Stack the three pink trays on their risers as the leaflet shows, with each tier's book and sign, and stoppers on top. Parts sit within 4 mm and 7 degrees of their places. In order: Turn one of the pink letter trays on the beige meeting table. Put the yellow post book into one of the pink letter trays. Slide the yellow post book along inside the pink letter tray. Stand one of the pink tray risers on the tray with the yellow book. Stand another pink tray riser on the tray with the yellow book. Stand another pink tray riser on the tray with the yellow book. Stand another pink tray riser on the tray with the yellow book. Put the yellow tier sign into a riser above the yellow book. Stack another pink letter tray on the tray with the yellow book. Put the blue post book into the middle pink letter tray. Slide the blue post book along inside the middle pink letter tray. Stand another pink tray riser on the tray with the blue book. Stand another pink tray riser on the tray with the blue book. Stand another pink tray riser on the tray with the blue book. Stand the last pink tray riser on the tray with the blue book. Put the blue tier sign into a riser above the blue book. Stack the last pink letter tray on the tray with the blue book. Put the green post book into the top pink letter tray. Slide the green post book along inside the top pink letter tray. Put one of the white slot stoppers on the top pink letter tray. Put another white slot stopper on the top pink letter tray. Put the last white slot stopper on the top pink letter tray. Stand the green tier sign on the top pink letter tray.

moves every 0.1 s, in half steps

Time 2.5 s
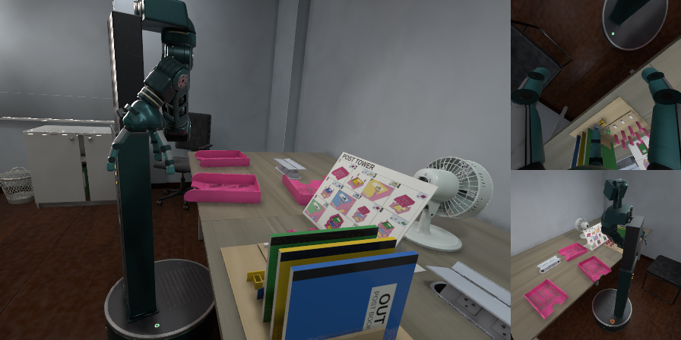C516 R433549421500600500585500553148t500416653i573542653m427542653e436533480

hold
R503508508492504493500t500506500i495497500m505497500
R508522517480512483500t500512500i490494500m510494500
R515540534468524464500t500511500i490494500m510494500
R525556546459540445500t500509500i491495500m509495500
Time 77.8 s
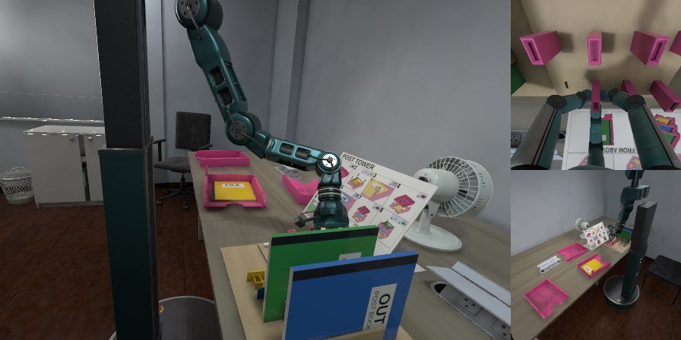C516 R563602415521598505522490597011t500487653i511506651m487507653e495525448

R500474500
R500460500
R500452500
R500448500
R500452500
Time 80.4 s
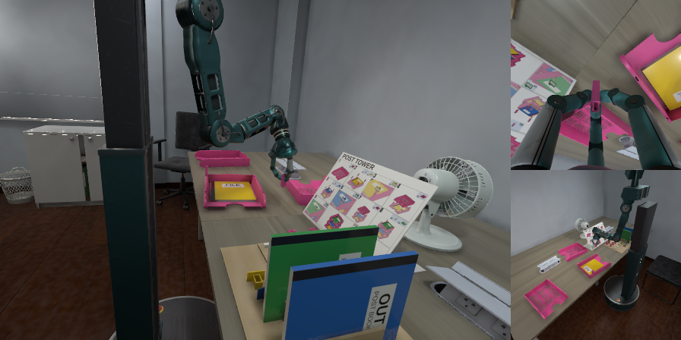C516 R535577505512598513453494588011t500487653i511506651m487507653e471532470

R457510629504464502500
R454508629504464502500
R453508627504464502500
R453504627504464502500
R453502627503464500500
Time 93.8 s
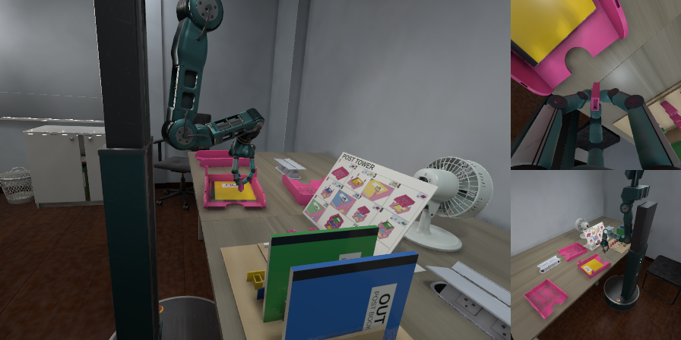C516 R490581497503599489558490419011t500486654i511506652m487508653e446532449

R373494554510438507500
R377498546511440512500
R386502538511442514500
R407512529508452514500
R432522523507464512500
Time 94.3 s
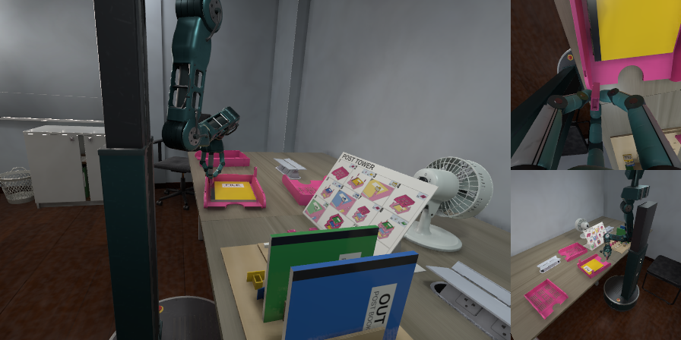C516 R461581508499600497590500457011t500486654i511506652m487508653e452532441

R464532515504480509500
R485534506
R498524501
R500510500
hold
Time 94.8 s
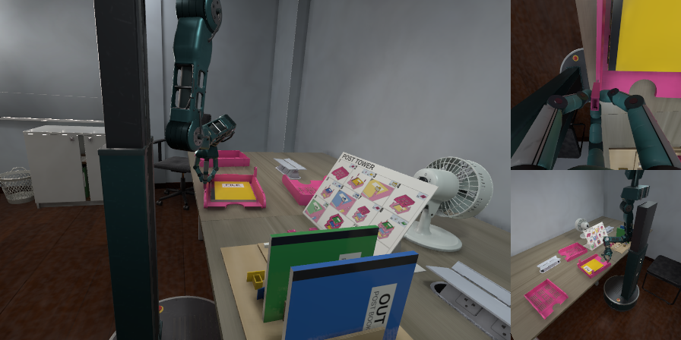C516 R456587509495600499594504465011t500486654i511506652m487508653e453532442

hold
hold
R500502500
R501506502500498500500
R503508500
R503508500
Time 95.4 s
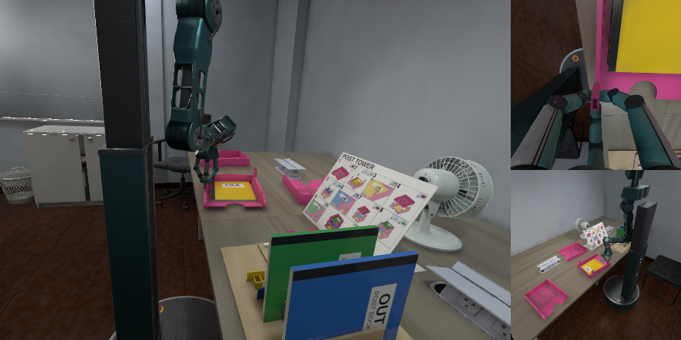C516 R456588510495600499594504466011t500486654i511506652m487508653e453532442

R501510502
R500510500
R500510500
R500510500
R500510500
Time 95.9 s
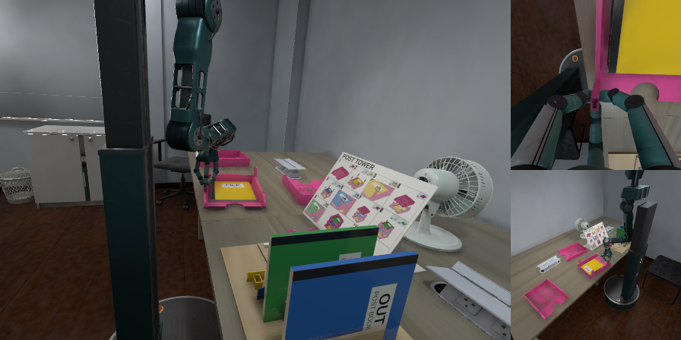C516 R456591510495600499594504466011t500486654i511506652m487508653e453532443

R500510500
R500508500
hold
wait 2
Rt500491497i507504499m492505499
hold
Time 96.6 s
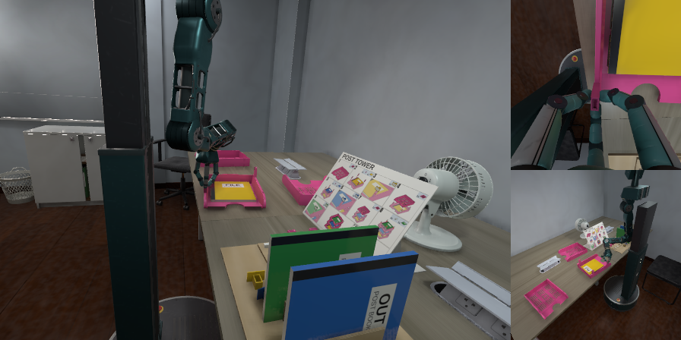C516 R456592510495600499594504466013t500485653i512507651m486508653e453532443

Rt500491497i507504499
Rt500489500i510506500m495503500
Rt500495502i505503502m499501501
R500500500t500500502i502501502
hold
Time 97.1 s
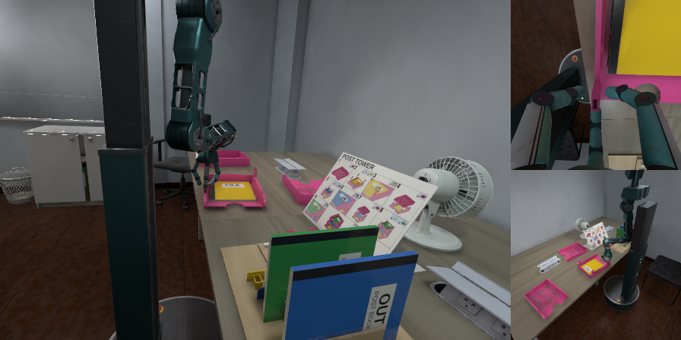C516 R456592510495600499594504466035t500473652i522513652m479512653e453532443

Rm501499500
Rt500502500
Rt500501500
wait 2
R500478500t500497500i502501500m498501499
R503454500
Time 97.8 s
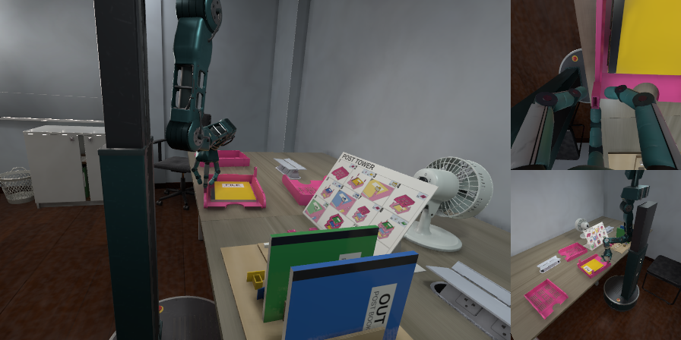C516 R456589510495600499594504466033t500475652i522512652m479512652e453532443

R523440500504496492500t500498500m498501500
R550444503510490480500
R586464498513480463500
R616486491513472453500
R632506479509466448500
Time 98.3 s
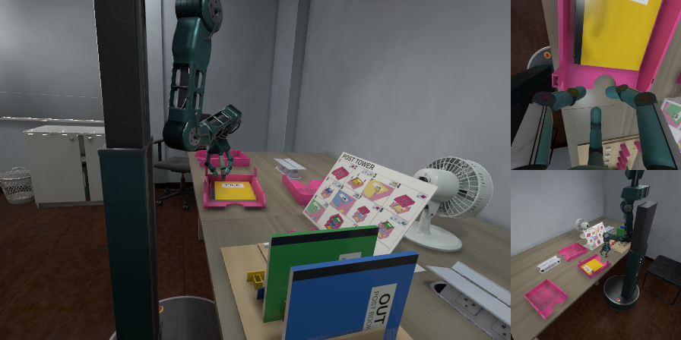C516 R476580509520597510596482480036t500474652i523513652m478513653e451532443

R636514469503460450500
R632520456495454454500
R629520449488450457500
R626520438481446462500
R622518429473444468500
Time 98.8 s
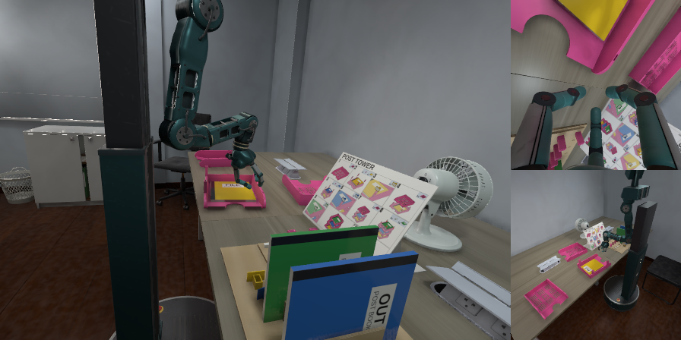C516 R510584497548586519583449523036t500474652i523513652m478513653e446532448

R615518417466442475500
R608518410462440483500
R600514400459440495500
R593510391456442505500
R587506386456444518500
